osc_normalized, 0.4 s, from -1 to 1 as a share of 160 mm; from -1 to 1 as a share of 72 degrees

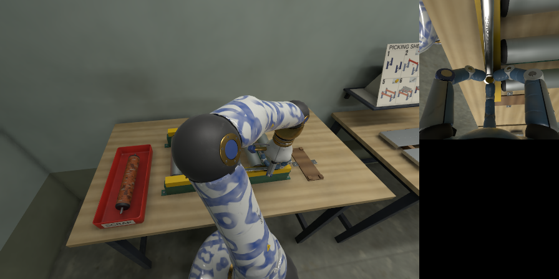R 360 -138 99, 0 0 -100, 81 -58 0, 16, tips 0 -15 131, 14 9 131, -13 10 131. Base. Camera 23 139 620, 71 -10 -70, -14 -99 0

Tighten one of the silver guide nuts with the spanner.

[0.088, -0.008, -0.010, -0.002, -0.003, 0.082, 0.75, 0.000, -0.065, 0.048, 0.103, 0.064, 0.079, -0.095, 0.078, 0.088, 0.000, 0.000, 0.000]
